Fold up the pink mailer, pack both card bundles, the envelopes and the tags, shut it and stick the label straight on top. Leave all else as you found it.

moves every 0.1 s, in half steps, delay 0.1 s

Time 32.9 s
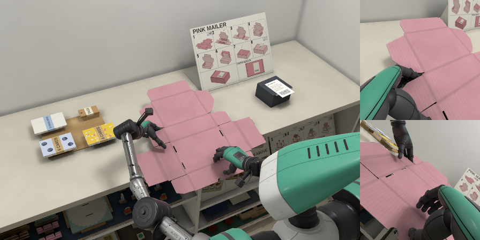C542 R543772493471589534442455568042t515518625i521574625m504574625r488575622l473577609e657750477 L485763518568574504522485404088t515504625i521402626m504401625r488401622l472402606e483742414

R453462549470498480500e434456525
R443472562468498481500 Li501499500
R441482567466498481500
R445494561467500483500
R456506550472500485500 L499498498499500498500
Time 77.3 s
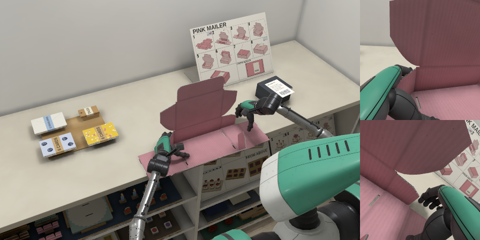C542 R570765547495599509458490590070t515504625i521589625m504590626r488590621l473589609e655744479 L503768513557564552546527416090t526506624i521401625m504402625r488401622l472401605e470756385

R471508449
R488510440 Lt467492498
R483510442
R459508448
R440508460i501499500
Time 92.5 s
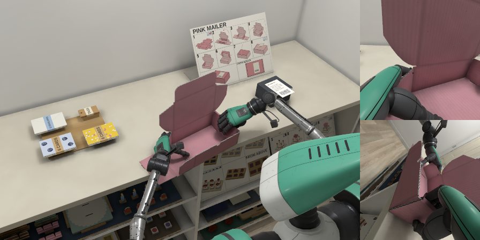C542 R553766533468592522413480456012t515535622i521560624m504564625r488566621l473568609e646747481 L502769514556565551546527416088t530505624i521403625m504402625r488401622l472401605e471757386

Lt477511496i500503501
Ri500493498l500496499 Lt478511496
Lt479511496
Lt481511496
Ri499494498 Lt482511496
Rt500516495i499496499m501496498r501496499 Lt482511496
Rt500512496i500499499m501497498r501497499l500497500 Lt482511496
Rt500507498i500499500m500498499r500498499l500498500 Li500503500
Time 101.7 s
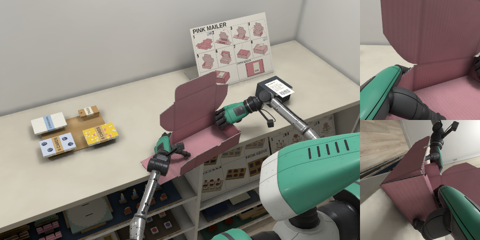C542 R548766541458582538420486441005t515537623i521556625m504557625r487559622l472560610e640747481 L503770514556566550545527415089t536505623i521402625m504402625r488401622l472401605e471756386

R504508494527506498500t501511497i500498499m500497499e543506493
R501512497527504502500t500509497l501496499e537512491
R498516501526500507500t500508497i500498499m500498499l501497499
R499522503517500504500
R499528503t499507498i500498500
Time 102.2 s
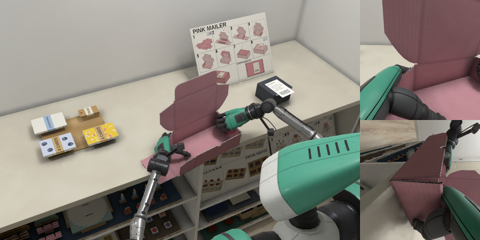C542 R549767540459571558419499442006t516536623i521557625m504557625r487557622l472556609e650750479 L503770513555566550545527415089t536505623i521401625m504402625r488401622l472401605e471756386

R499538503i500498500r501499500
R499546503 Li499501500
R500550504t501507498i500496498l501500500
R500550504m501499500
Ri500497499 Li500501501
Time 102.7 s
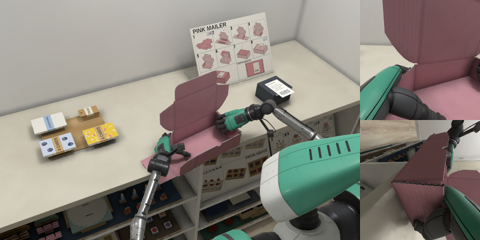C542 R549768540460572557418500443006t513535623i521556625m504557624r488557622l473556609e650750479 L503770513555566551546527415088t536505623i520401625m504402625r488401622l472401605e471757386

hold
R500540506 Li501502501
R500534506
R499532507t503507498
Li501503500
Rl499500500
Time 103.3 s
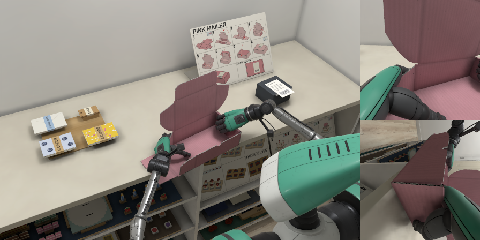C542 R549768540461572557418500443006t514535623i521556625m505557625r488556622l473556609e649750479 L503770513555566551546527415089t536505623i521401626m504402625r488401622l472401605e471757386

R500534506 Li500503500
hold
R500532506t503512496i500495498m500498499r500498499 L498530505i500501500
R500528506t504522492i499490496m500496498r500497499l501499500 L493516505499498507500
R502522506t505527488i499487494m500494497r500496498 L489502505497496508500
R502516504 L484490504499496507500i500499500
R503512501t505527488i499486494m500493497 L482484503498496505500
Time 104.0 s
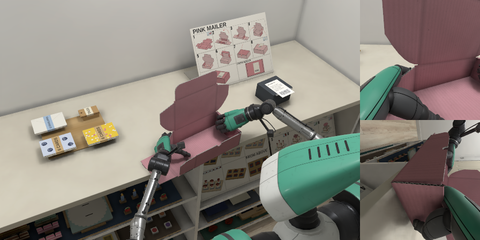C542 R549768540461572557418500443004t514536623i521555624m504556624r488556621l473556609e650750479 L502769513554567550547526415092t531510622i521404625m504402625r488401622l472401605e471756386

R504508494504502505500r500497499 L486484503499496503500t487502498i500498500
R504508483504508505500 L491486504t492499500i500499500
R504508472504514505500 Lt498493503
R502510467503518503500 Lt502491504
R502510467501518502500 Lt502492503
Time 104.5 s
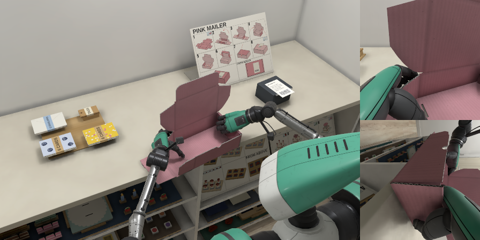C542 R550767537463571561415500448004t514536623i520555624m504556624r487556621l473556609e654751478 L500765514552569551548525416096t513513621i521402625m504402625r488401622l472401605e470755387

R499510472501514502500 Lt499495502
R500510489501506502500 Lt500498501
R501516502501498502500e504500498
R502526504
R502534504
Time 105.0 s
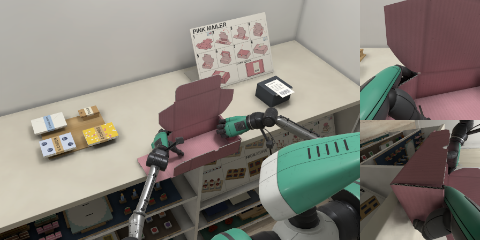C542 R550768533468570564410500456004t514536623i520555624m504556624r487556622l473556609e658750477 L499765514552569551548526416088t514505624i521402625m504402625r488401622l472401605e470755387

R502534504
R502534504
hold
R502532504502500499500
hold
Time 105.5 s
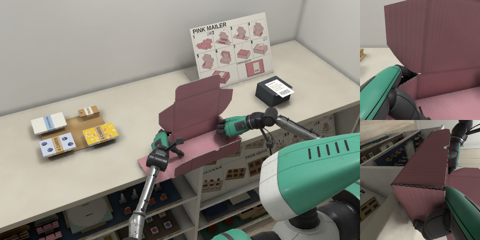C542 R550768532468571563411499455004t513536623i520555624m504556624r487556622l473556609e658750477 L499765514552569551548526416088t514505625i521402625m504402625r488401622l472401605e470755387

hold
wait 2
L501500502
L503498501
hold
hold
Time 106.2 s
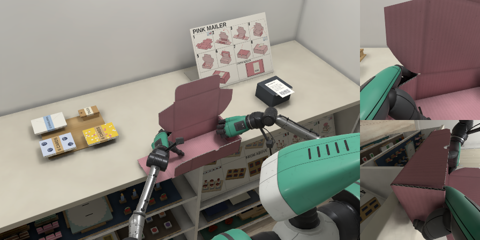C542 R550768532468571563411499455004t513536623i520555624m504556624r487556622l473556609e657750477 L500765513552569551548526416088t514505625i521402625m504402625r488401622l472401605e470755387

L499504503
L494508502
L487510499498498501500
L481504486491494504500
L480496472484490509500
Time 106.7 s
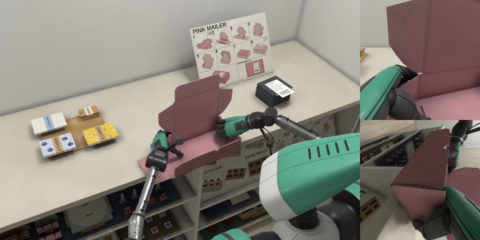C542 R550768532468571563410499455004t513536623i520555624m504556624r487556622l473556609e657750477 L498766513551569551549525417088t515505625i521402625m504402625r488401622l472401605e470755386

L482492462478490515500e485470485
L486494460473492519500e485466491
L488498466470496523500e490468502
L492502471469498525500
L501502476470500527500
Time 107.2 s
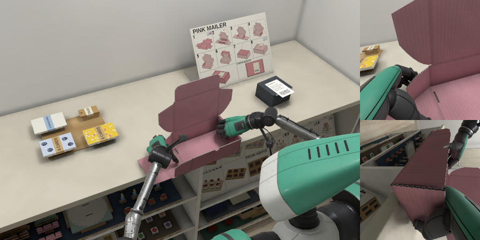C542 R550768532468571563410499455004t513536623i520555624m504556624r487556622l473556609e657750477 L493765502535586537552515416088t515505625i521402625m504402625r488401622l472401605e467748383

L509502479470502527500
L516502487472506527500
L526502494472506527500
L538502508472504527500
L550500521472502527500
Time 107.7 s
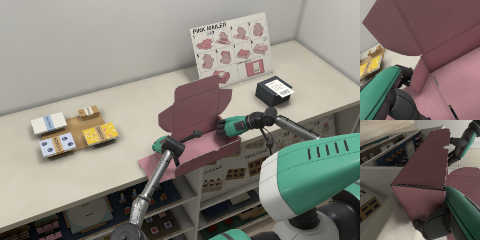C542 R550768532468571563410500455004t513536623i520555624m504556624r487556622l473556609e657750477 L496765496513598513547506412088t515505625i521402625m504402625r488401622l472401605e468743391

L551500529479502524500
L539500527486502519500
R502532504 L494502500
L447502470499498503500e472494457
L418500452505492502500e458496429
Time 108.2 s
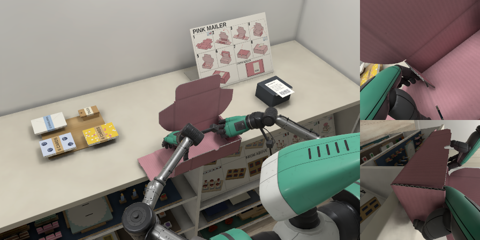C542 R550768533468571563410499456004t513536623i520555624m504556624r487556622l473556609e657750477 L501765498498600500546501411088t515505625i521402625m504402625r488401622l472401605e475739405

L416500448509486505500e461498425
L441502444509482505500
L470502443507482506500
L505502453504486505500
L531504470503490503500
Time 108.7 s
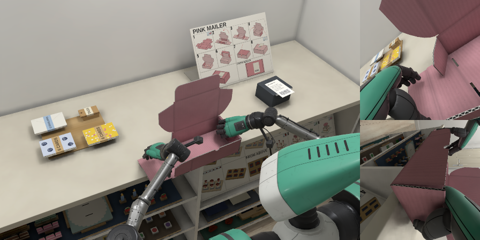C542 R550768532468571563410499455004t513536623i520555624m504556624r487556622l473556609e657750477 L486764483493599507557510419088t515505625i521402625m504402625r488401622l472401605e466739387

L547504505501494502500
L547504535
L529504560495504498500
L509504570491510495500
L515506567491516493500e525492550
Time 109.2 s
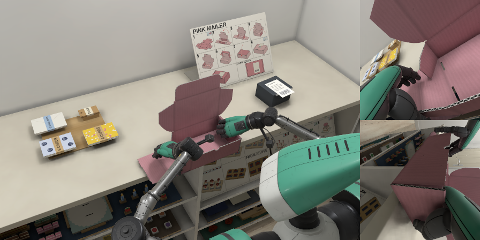C542 R550768533469571563410499456004t513536623i520555624m504556624r487556622l473556609e657750477 L495764489493600506559509420089t514505624i521402625m504402625r488401622l472401605e469740394

L533506560491520493500t501499500e526490548
L549504551493520494500t502499500
L557506544495514498500
L561504538497508499500
L560502536
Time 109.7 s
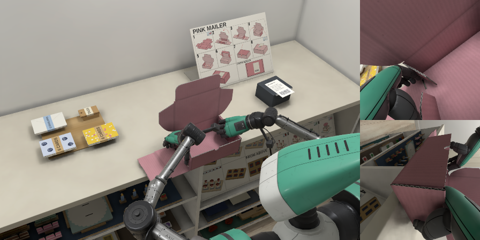C542 R550768533469571563410499456004t513536623i520555624m504556624r487556621l473556609e657750477 L506765502498600499547501411087t514504624i520402625m504402625r488401622l472401605e476738407

L545502527
L523502514503498501500t503502500
L478502489505494502500
L441502468506494504500e461500451
L424500451506494504500e449500434
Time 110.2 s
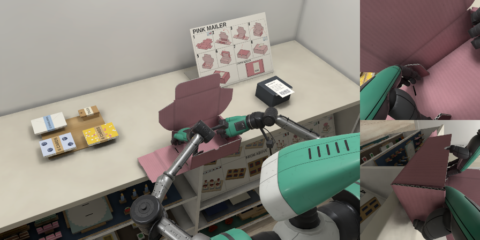C542 R550768533468571563410499456004t513536623i520555624m504556624r487556621l473556609e657750477 L510765504497600502548503412087t516504625i521402625m504402625r488401622l472401605e481739412

L430498444509494505500t500499500i500503500m500503500r500503500l500502501e451502427
L436502440517498510500t499496500i500505500m500505500r500505500l500504502e451508412
L443500435526502515500t499496500i500505500m500505500r500505500l500504502e452506392
L450500425529504518500t499496500i500505500m500505500r500505500l500504502
L455500421530504520500t499496500i500504500m500504500r500505500l500504501
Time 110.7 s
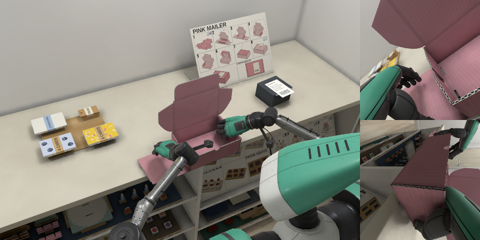C542 R550768532468571563410499455004t513536623i520555624m504556624r487556622l473556609e657750477 L492764488487597519548523415079t516501625i521407625m504407625r488406622l472405607e467740390

L457500420532504519500t499496500m500503500
L461500425528506517500t500501500m500501500
L477502453517504510500t500490500i500506500m500503500
L492502486t500499500i500501500m500501500
Lt500496500i500502500m500502500
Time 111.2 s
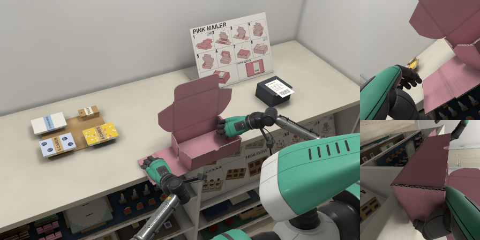C542 R550768532468571563410500455004t513536623i520555624m504556624r487556622l473556609e657750477 L483763471475588541540548422066t515494625i521414625m504411625r488410622l472409608e462737358

Lt500503500i500497500m500499500l500502501
L497504499501500502500
L489518483514500507500
L481532464528498515500
L479538453533500517500l500499500
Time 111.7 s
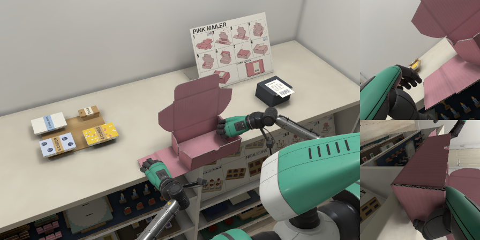C542 R550768532468571563410499455004t513536623i520555624m504556624r487556622l473556609e657750477 L482765468471584547538555426070t515495625i521411625m504411625r488410622l473411609e463737355

L479540454534500519500
L482548460534500519500l500498500
L485556469534500519500
L488568481531500518500
L495574493528500517500
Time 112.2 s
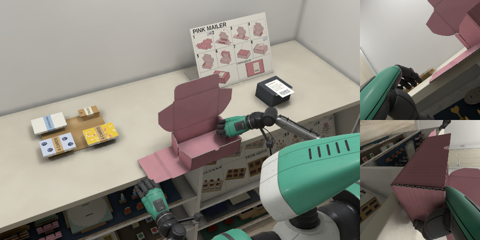C542 R550768532468571563410499455004t513536623i520555624m504556624r487556622l473556609e657750477 L477776458459560569527580447070t515496625i521411625m504411625r488410622l473410609e466736341

L515560511522500511500
L532536526514500507500
L535504533e500534541
L533476532
L524448527
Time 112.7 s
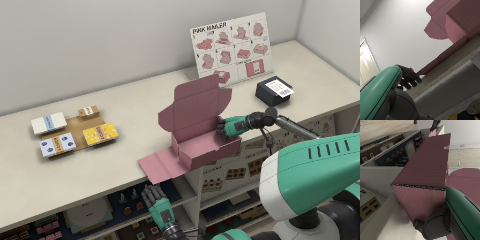C542 R550768532468571563410499455004t513536623i520555624m504556624r487556622l473556609e657750477 L482784462455546577520589459070t515496625i521411625m504411625r488410622l473410609e466748350

L520434522497500499500
L526424526496500495500
L535422529494500490500
L543426530491498484500m501500500
L551436531488496481500i501498500e496508560
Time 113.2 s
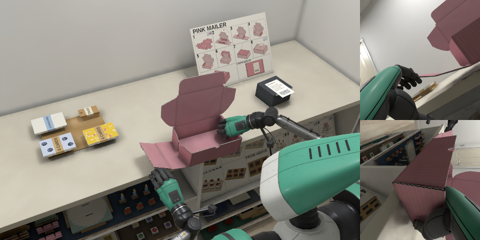C542 R551768533468571563410499456004t513536623i520555624m504555624r488554621l473555609e658750477 L490766468457550575526586457069t515496625i520412625m504411625r488410622l473410609e465747355

L561450533485496478500e502516584
L567462533483498474500e508518594
L565472532483506479500i501497500e510512578
L560478530483514485500i502497500e507504555
L549484530487520495500e506496536
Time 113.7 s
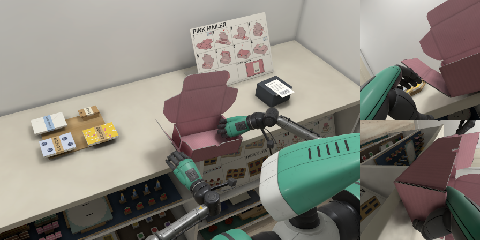C542 R551768533468570564410499456004t514536623i520555624m504554624r488554621l473555609e658751477 L506755475468567567541573446070t515496625i520411626m504411625r488410622l473410609e465750374

L541486533490524502500e502492527
L528488538491528510500e499486513
L517488541490530513500i501500500e494480500
L507490538487532512500e492472490
L508498536482536509500i503500500
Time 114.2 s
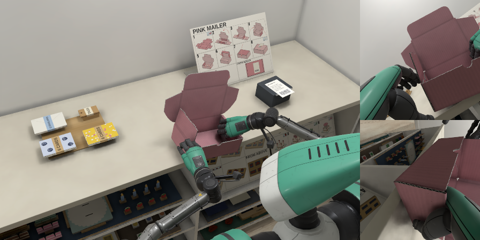C542 R551768533468570564410499456004t514536623i520555624m504554624r488553620l473555609e658750477 L514750483479572566523569432070t515496625i518410625m504411625r488410622l473410609e466747380

L510506535475534508500i504499500
L514516533469532508500i507499500
L517522530465532510500i509499501m501500500
L519526527463534511500i511499501
L521530526461534511500i512499502
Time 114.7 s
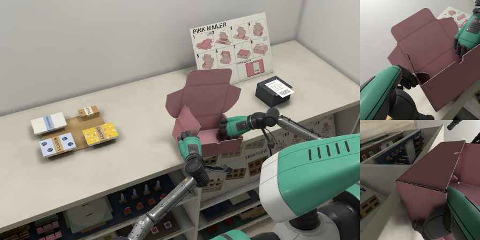C542 R551768534468570564410499456004t514533624i520553624m504552623r488553620l473555609e659750476 L513748487486583554501555417069t515496625i512412624m502412625r488410622l473410609e464740379

Rt505532486r500499500l500499500 L522532523462534513500i513497502
L521532524467536515500i514490501
Ri500491496 L518530523476538514500i514479501
Rr500499500l500499500 L512528525487540512500i512471502
L510528524497540510500i513464503
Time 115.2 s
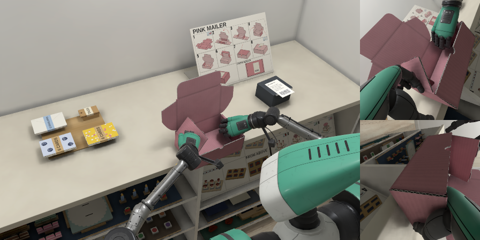C542 R552768534468571563411499455004t511531624i520550623m504551622r488553621l473554609e659750476 L512753490486592538474533409054t515496625i521439622m504415625r488410622l473410609e465735383

Rr500498499 L513524521500528504500i512459502m501494501
Rl500499500 L515524515498514501500i514454501m501492501
Li513447499m501491502
Li512443497m501491502
Li511443497m501491501
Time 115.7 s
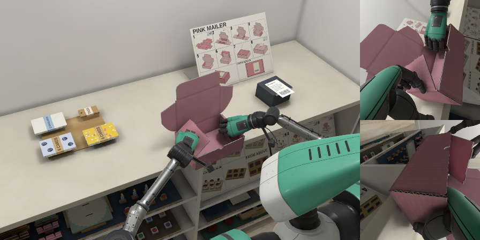C542 R552768534468571563411499455004t511531624i521549623m504551622r487552620l473553609e658750476 L511753492488590541460533415053t515496625i523441622m504414625r488410622l473410609e464735381

Li510443496m501491500
Li508443496m501491500
Li507443497m501491501
Li506443497m501493501
Li505445497
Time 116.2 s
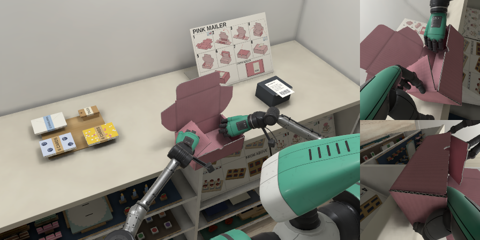C542 R552768534468571563411499455004t511531624i521549623m504551622r487552620l473553609e658750476 L511753491488590541459533415057t515496625i522441622m504407626r488410622l473410609e464735381

L515524515496502500500i503445498m501498500
Lm501500500
Li502445498m501501500
Lm501502500
Lm501503500
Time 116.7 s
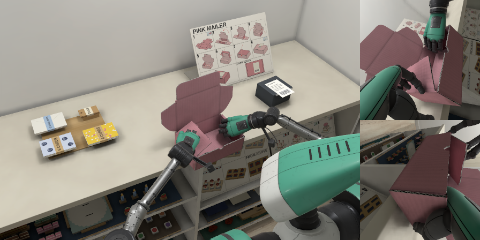C542 R552768534468571563411499455004t511531624i521549623m504551622r487552620l473553609e658750476 L512753492488590541459533415057t515496625i520441622m504406626r488410622l473410609e464735382

L512524513m500503499
L506516510m500504499
L501510508i504445498
L499504507i505447496m500502500
Rt508532487 L488498503i504481492
L486488497i502493497
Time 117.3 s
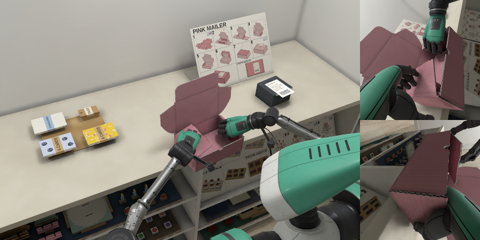C542 R551769533467571563411499455004t511533624i521550623m504552623r487554621l473554609e658750477 L512752492489591540458533415081t515496625i523388621m504410625r488410622l473410609e464735382

L486492497i501499499
L491498499i500507503
Li499511505
Li499515505
Li499517505
